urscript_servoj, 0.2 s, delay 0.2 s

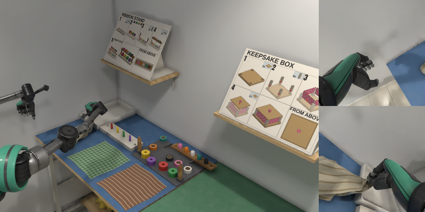R joints 102 34 -68 19 123 -52 -76, 812 -388 94, 43 9 -90, 70 59 40, 0, tips 14 41 124, 22 49 125, 4 51 125, -12 47 122, -27 49 109. L joints 125 -12 -87 51 65 -103 99, 632 -98 200, 5 -6 -100, -75 -66 0, 41, tips 15 -19 125, 21 -75 126, 4 -75 125, -13 -75 122, -27 -77 109. Torso joints 113. Base. Camera -1060 -789 1165, 88 -1 -47, 0 -100 1
servoj([1.7778, 0.5942, -1.1941, 0.3331, 2.1547, -0.9119, -1.3319]) # right
rq_move(255) # right
set_thumb([0.014, 0.041, 0.124]) # right
set_index([0.022, 0.049, 0.125]) # right
set_middle([0.004, 0.051, 0.125]) # right
set_ring([-0.012, 0.047, 0.122]) # right
set_little([-0.027, 0.049, 0.109]) # right
servoj([2.1763, -0.2073, -1.5252, 0.8821, 1.1392, -1.8043, 1.7302]) # left
rq_move(147) # left
set_thumb([0.015, -0.019, 0.125]) # left
set_index([0.021, -0.075, 0.126]) # left
set_middle([0.004, -0.075, 0.125]) # left
set_ring([-0.013, -0.075, 0.122]) # left
set_little([-0.027, -0.077, 0.109]) # left
set_torso([0.113])
set_base([0.000, 0.000, 0.0000])

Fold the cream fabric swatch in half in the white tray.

servoj([1.7780, 0.5571, -1.1075, 0.2737, 2.0762, -0.9338, -1.3496]) # right
set_thumb([0.019, 0.073, 0.107]) # right
set_index([0.019, 0.030, 0.116]) # right
set_middle([0.005, 0.041, 0.120]) # right
set_little([-0.027, 0.050, 0.109]) # right
servoj([2.1733, -0.2043, -1.5254, 0.8877, 1.1389, -1.8041, 1.7338]) # left
set_thumb([0.015, -0.019, 0.124]) # left
set_index([0.021, -0.074, 0.126]) # left
set_middle([0.004, -0.075, 0.126]) # left
